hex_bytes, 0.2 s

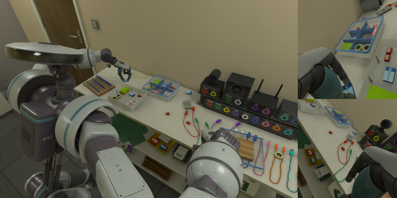R 239 779 510, 1 100 0, 10 0 100, 19, tips 21 31 153, 23 86 155, 9 55 93. L -231 841 1259, 0 100 1, -96 0 -27, 12, tips 21 -35 153, 24 -79 155, 9 -56 79. Base. Camera 943, -3 65 76, 100 5 0

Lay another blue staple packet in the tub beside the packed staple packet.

800800800800800800D778008008008008008008008008009877528007F980ABC9FFF800800800800800800800800800800800800
